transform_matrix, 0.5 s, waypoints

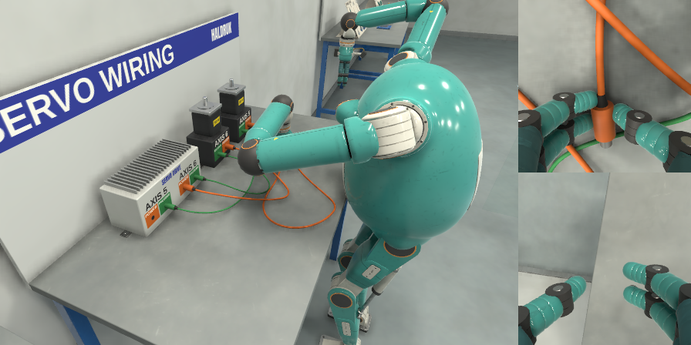R 269 -470 194, 0 0 -100, -23 97 0, 32, tips 0 -25 146, 12 24 147, -12 24 146. L 368 -11 17, 0 -6 -100, 99 10 0, 12, tips 0 14 145, 12 -13 145, -12 -15 147. Base. Camera 20 980 699, 33 -75 -57, -92 -40 0
right matrix: -0.974 -0.225 -0.002 0.269 -0.225 0.974 0.004 -0.470 0.001 0.004 -1.000 0.194; gripper: 0.032; thumb: 0.000 -0.025 0.146; index: 0.012 0.024 0.147; middle: -0.012 0.024 0.146
left matrix: -0.104 0.995 0.003 0.368 0.993 0.104 -0.061 -0.011 -0.061 -0.003 -0.998 0.017; gripper: 0.012; thumb: 0.000 0.014 0.145; index: 0.012 -0.013 0.145; middle: -0.012 -0.015 0.147
base: 0.000 0.000 0.000

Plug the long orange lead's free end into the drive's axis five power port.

right middle: -0.012 0.024 0.147
left matrix: -0.104 0.995 0.004 0.369 0.993 0.104 -0.061 -0.011 -0.062 -0.003 -0.998 0.042; gripper: 0.000; thumb: 0.000 0.000 0.139; index: 0.012 -0.004 0.142; middle: -0.012 -0.001 0.142
